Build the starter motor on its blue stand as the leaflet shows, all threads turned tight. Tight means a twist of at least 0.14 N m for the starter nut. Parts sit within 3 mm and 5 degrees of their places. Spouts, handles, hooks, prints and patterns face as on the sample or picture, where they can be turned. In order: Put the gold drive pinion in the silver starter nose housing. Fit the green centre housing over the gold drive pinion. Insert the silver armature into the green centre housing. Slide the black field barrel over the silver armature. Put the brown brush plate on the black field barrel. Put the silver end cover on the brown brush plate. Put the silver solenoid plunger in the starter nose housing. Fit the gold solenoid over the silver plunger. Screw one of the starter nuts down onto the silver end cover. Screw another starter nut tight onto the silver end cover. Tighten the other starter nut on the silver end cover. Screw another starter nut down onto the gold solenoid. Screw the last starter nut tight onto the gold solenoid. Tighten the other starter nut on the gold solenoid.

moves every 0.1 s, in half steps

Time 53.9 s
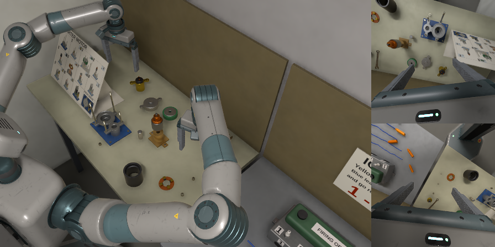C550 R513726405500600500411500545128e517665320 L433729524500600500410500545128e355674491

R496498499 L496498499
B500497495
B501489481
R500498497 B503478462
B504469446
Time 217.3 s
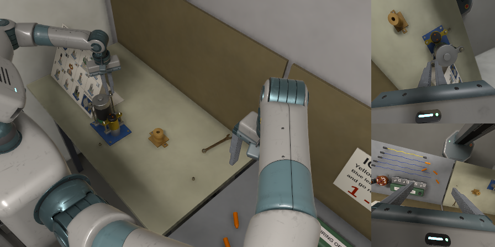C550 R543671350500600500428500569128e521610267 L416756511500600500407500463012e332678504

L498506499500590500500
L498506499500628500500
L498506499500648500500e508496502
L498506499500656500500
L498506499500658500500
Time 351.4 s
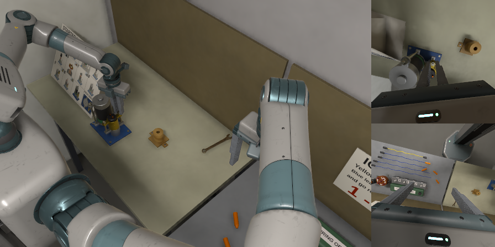C550 R543671350500600500428500569128e521609267 L426771495499600500595500469017e349672508

L498498499500346500500
L498498499500346500500
L498498499500346500500
L498500499500346500500e498512499
L499500497500346500500
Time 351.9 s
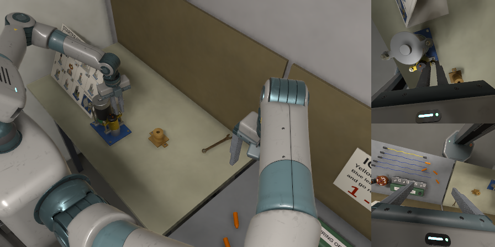C550 R543671350500600500428500569128e521610267 L427771495500600499577500564017e348674508

L498498499500346500500
L498500499500346500500
L498498499500346500500e498512499
L498498499500346500500
L498498499500346500500
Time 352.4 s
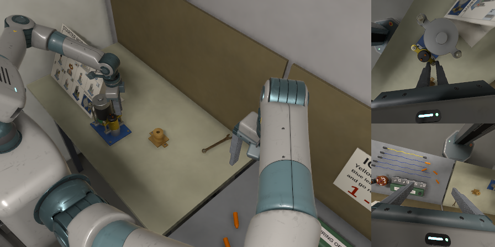C550 R543671350500600500428500569128e521610267 L427771495500600500487500599017e347676508

L498498499500346500500e501514498
L498500499499346502500
L498498499500346500500
L498500499500346500500e498512499
L499498497500346500500
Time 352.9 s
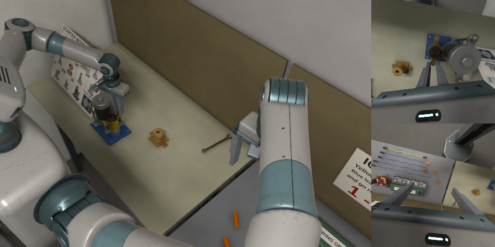C550 R543671350500600500428500569128e521609267 L427771495500600500409500542017e346679507

L498498499500346500500
L498498499500346500500e503510499
L498500499500354500500
L498508499500392500500
L499516497500436500500
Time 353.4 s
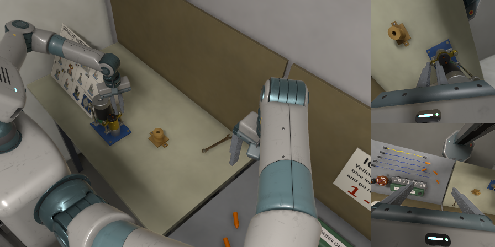C550 R543671350500600500428500569128e521610267 L427772495500600500411500455017e345681507

L498516499
hold
L498504499
hold
hold
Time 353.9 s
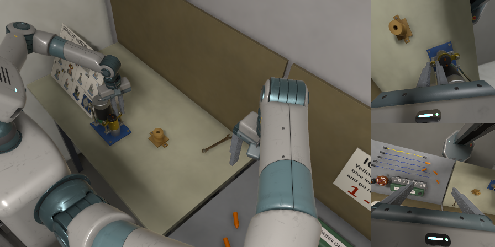C550 R543671350500600500428500569128e521610267 L427774495500600500414500448017e346683507

L498498499500544500483
L498498499500590500500
L498498499500630500500e505486503
L498498499501648498500
L498498499501654498500
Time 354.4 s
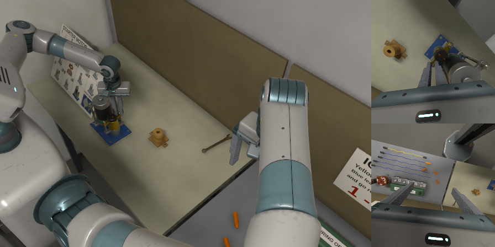C550 R543671350500600500428500569128e521609267 L426774495500600500400500509012e346681507

L499498497500656500500e510486503
L499498497500656500500
L499498497500656500500e512480504
L499498497498656499500
L499498497500656500500
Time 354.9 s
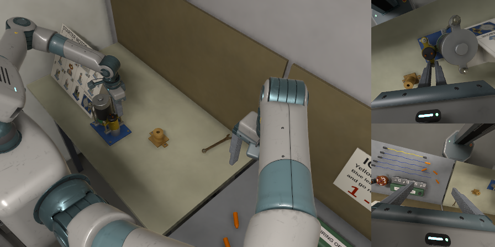C550 R543671350500600500428500569128e521610267 L426774495500600500456500590012e347678507

L499498497500656500500
L499498497500656500500e512486502
L499498497500656500500
L499498497500658500500
L499498497500658500500
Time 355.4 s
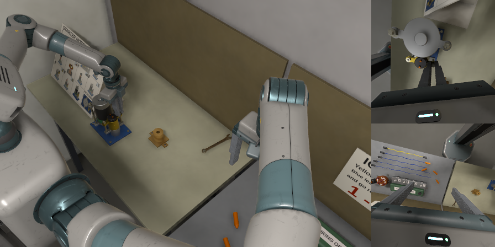C550 R543671350500600500428500569128e521609267 L426774495500600500553500585012e348676508

L499498497500658500500e512486502
L499498497499656502500
L499498497499656502500
L499498497499656502500e514482503
L499498497500656500500
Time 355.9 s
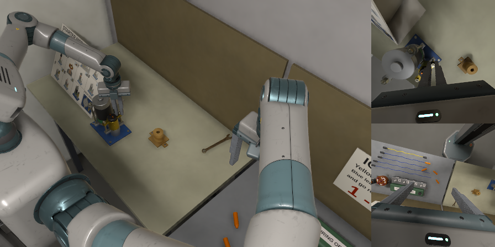C550 R543671350500600500428500569128e521610267 L426774495500600500600500509012e349673508

L499498497500658500500
L499498497500654500500
L498498499500468500500e504502500
hold
hold
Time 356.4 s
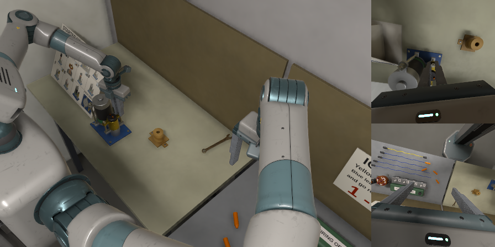C550 R543671350500600500428500569128e521610267 L427774495499600500586501450013e350672508

hold
hold
L498498499500490500500
L498498499500506500500
L498498499500512500500
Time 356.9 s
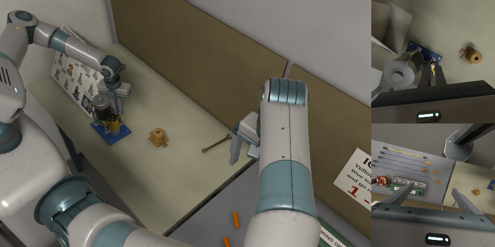C550 R543671350500600500428500569128e521610267 L427774495499600500598501479012e350672508

L498498499500514500500
hold
hold
hold
hold
L498498499500520500500
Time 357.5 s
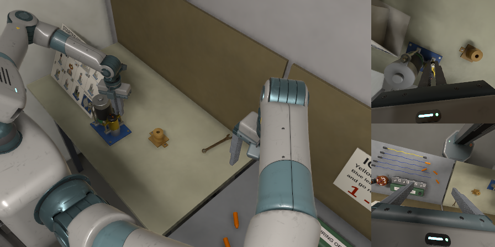C550 R543671350500600500428500569128e521610267 L427774495499600500597501474012e350672508

L498498499500536500500
L498498499500542500500
L498498499500534500500
L499498497500524500500
hold
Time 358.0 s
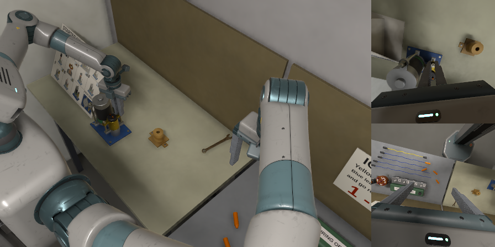C550 R543671350500600500428500569128e521610267 L427774496499600500591501458012e350672508

L497498496500508500500
hold
hold
hold
hold
L498498499500502500510
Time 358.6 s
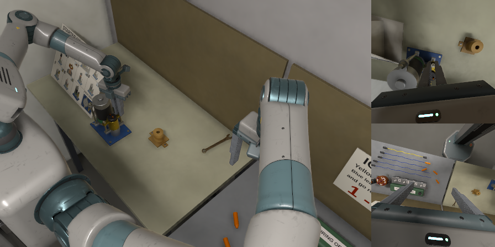C550 R543671350500600500428500569128e521610267 L427774495500600500589500455012e350672508

L498498499500502500503
hold
L498498499
L498486499500498500500
L496464498500494500500
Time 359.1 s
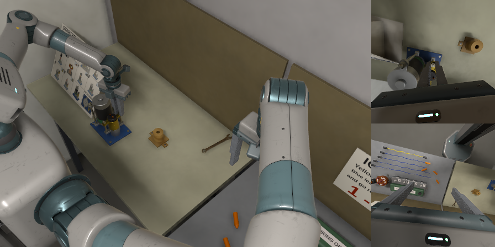C550 R543671350500600500428500569128e521610267 L427773495500600500589500455015e350672508

L488450489500484500500
L473450474500472500500
L457462461500462500500
L443478449500456500500e454492493
L437492444500452500500
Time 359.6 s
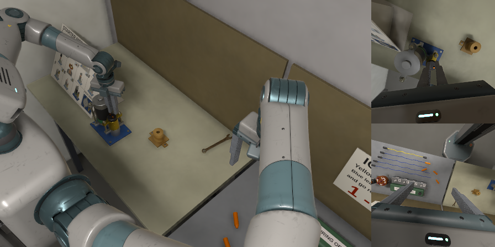C550 R543671350500600500428500569128e521610267 L421766490500600500596500474015e344669507

L435502443500452500500
L443514449500454500500
L457530461500460500500
L473534474500454500500
L487526486500434500500
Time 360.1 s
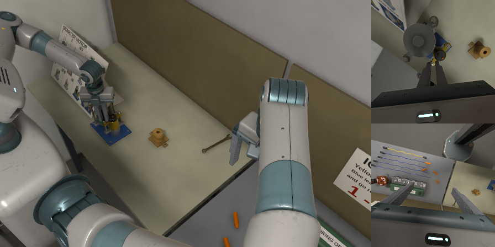C550 R543671350500600500428500569128e521610267 L412770482500600500600500504015e336672506

L495514493498414499500e498514499
L499504497500400500500e500512500
L498500499500396500500
L498500499500394500500
L496504498500410500500
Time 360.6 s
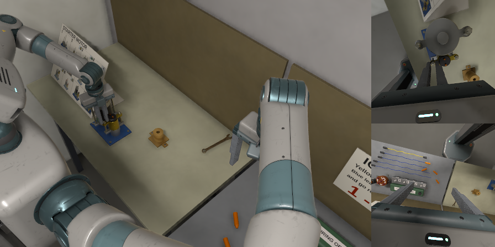C550 R543671350500600500428500569128e521610267 L412771482500600500582500557015e336675506

L498514499500438500500
L496518498e506508501
L498514499
hold
hold
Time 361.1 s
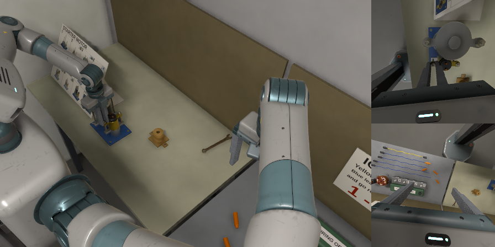C550 R543671350500600500428500569128e521610267 L412774482500600500564500577015e336676506

L498500499
hold
hold
L498500499500500500485
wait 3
L498498499500524500500
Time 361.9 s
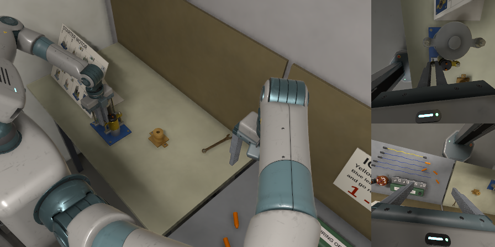C550 R543671350500600500428500569128e521610267 L412774482500600500564500577014e336676506

L498500499500564500500
L498500499500604500500
L498500499500630500500e512484504
L498500499498640499500
L498500499498644499500
